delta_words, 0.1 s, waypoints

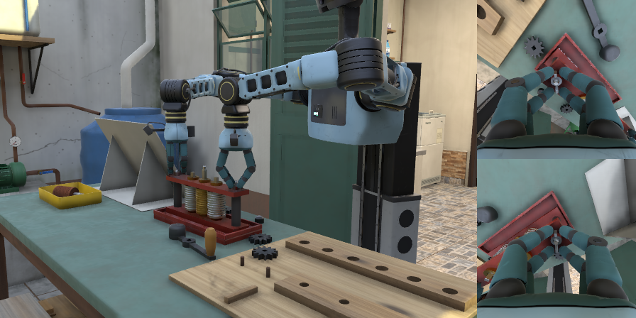R -177 221 1253, 0 100 0, -20 0 98, 8, tips 19 -12 132, 19 12 131, -19 12 131, -19 -12 131. L -6 221 1070, 0 100 0, -100 0 6, 7, tips 18 12 131, 19 -12 131, -19 -11 131, -19 12 131. Base. Camera 363, 0 15 99, 100 0 0

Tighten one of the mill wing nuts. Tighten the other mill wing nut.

R right 0 tipaway 0 close 1t500501500i500500500m500500500r500500500 L right 0 tipaway 0 close 1t500500500i500500501m500500500r500500500 B500500500
